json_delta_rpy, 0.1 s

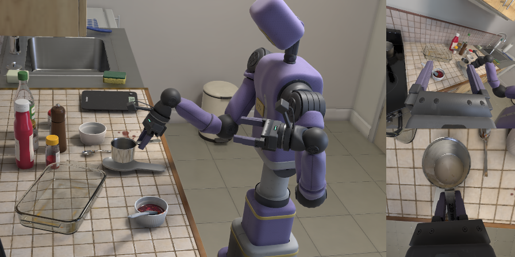R 445 -96 996, 49 5 -87, 11 -99 1, 17. L 278 308 1256, 85 -52 -7, -50 -84 19, 68. Camera 768 1465 1897, -27 -85 -46, -96 25 9

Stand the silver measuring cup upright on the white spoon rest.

{"right": {"position": {"x": -0.3, "y": 0.2, "z": -0.5}, "rotation": {"roll": 0.1, "pitch": 0.0, "yaw": -0.3}, "grip": 0.01}}
